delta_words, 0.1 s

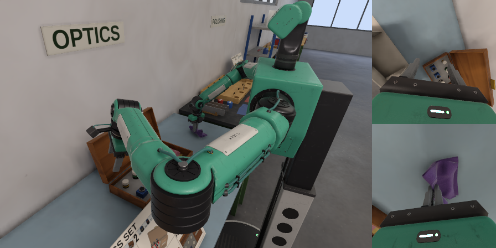R 112 787 1353, -1 100 0, 78 1 63, 4. L -221 497 622, -29 95 10, -41 -22 88, 74. Base. Camera 829, 3 48 88, 100 -6 0

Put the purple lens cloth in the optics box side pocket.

R left 22 near 21 ccw 8 close 4 L right 0 B500500500
